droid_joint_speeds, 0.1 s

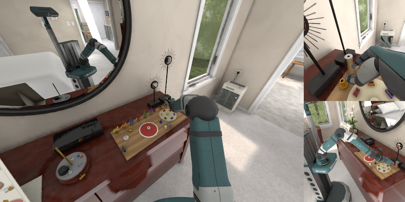R joints -2 41 93 -13 62, 786 59 73, 52 55 -66, 73 -69 0, 14, tips 15 25 124, 15 65 125, 6 43 73. Torso joints 489. Base. Camera 27 173 675, 80 0 -60, 0 -100 0

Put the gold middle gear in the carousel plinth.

[-0.10, 0.14, -0.11, -0.03, -0.02, 0.85, 0.000, 0.000, 0.000, 0.000, 0.000, 0.000, 0.000, 0.000, 0.000, 0.000, 0.000, 0.000, 0.00]
